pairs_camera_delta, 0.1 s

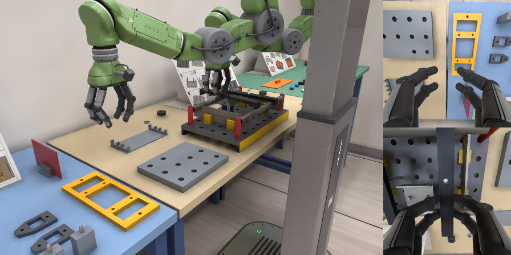R 95 -131 1146, 1 92 39, -63 31 -72, 19, tips 18 -18 146, 18 18 146, -18 17 146, -18 -18 146. L -203 -24 792, 1 93 38, -64 30 -71, 36, tips 18 26 146, 18 -26 146, -18 -26 146, -18 26 146. Base. Camera 1322, -1 -93 -38

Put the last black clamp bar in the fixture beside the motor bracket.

R: position x=+1 y=-1 z=+1 rotation rx=-0.1 ry=+0.1 rz=-0.1 grip=-15 thumb thumb_x=+0 thumb_y=+26 thumb_z=-13 index index_x=+0 index_y=-35 index_z=-19 middle middle_x=+0 middle_y=-35 middle_z=-19 ring ring_x=+0 ring_y=+34 ring_z=-19 | L: position x=+0 y=+0 z=+0 rotation rx=-0.1 ry=+0.0 rz=+0.0 grip=+1 thumb thumb_x=+0 thumb_y=-1 thumb_z=+0 index index_x=+0 index_y=+0 index_z=+0 middle middle_x=+0 middle_y=+0 middle_z=+0 ring ring_x=+0 ring_y=+0 ring_z=+0
